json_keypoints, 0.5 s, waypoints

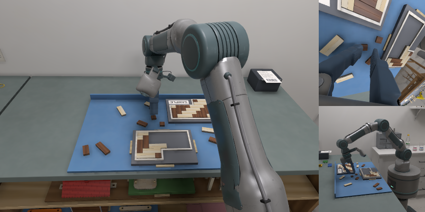R 594 46 58, -32 8 -94, -91 24 33, 25. Base. Camera -37 245 597, 75 -26 -61, -30 -95 4
{"arm": {"points": [632.4, 35.9, 171.4, 614.6, 40.3, 50.7, 573.4, 50.9, 65.6]}, "base": [0.0, 0.0, 0.000]}

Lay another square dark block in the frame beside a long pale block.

{"arm": {"points": [643.1, 34.1, 154.2, 623.0, 35.4, 33.7, 580.9, 39.0, 49.2]}, "base": [0.0, -0.2, 0.000]}
